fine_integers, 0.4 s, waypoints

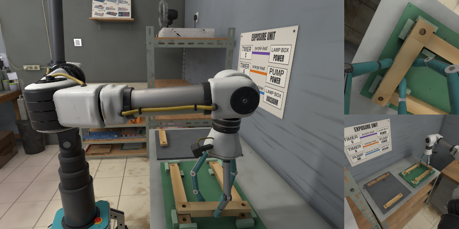R 445 -662 933, -6 1 -100, 16 99 0, 37, tips 0 -25 200, 21 14 202, -21 14 202. Base. Camera 229 -1053 1307, 25 92 -30, 96 -26 1
44536,-66160,93301,-2476,-30733,-35,3717,0,-2475,19991,2093,1399,20187,-2080,1393,20176,0,0,0

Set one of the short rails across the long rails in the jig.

44780,-66222,91827,-2458,-30694,-540,2218,0,-1635,19799,2121,957,20142,-2112,954,20136,7,-14,2
